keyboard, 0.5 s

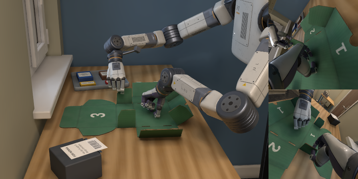R -55 530 1380, 7 100 -3, 7 -3 -100, 0, tips 17 36 106, 19 50 108, 6 45 62, -11 43 56, -22 42 50. L 71 583 1275, -20 98 -7, 40 2 -91, 9, tips 16 -31 102, 18 -66 104, 6 -44 69, -10 -41 61, -22 -40 56. Base. Camera 579, 0 35 94, 100 0 0

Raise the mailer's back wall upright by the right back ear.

R> d42 r16 w3 k1 j17 thumb 0 4 -3 index 1 -4 -3 L> z9 thumb 0 1 0 middle 0 0 2 ring 0 1 2 little 1 0 2
